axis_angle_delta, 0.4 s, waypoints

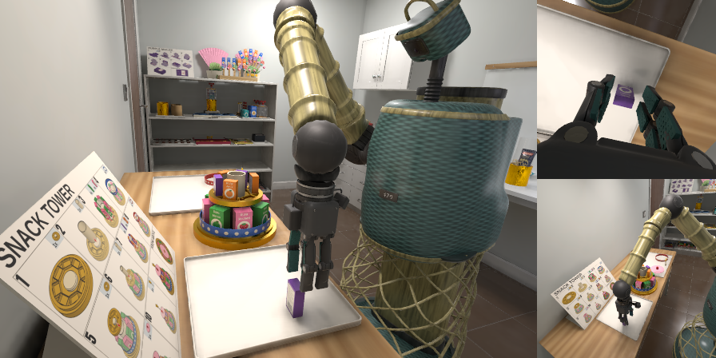R 662 122 89, 0 0 -100, 31 95 0, 48. Camera 1007 441 400, -58 -76 -29, -80 60 5

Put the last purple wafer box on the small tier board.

position: 0.0 0.0 -2.8; rotation: -0.01 0.01 1.00 0.5
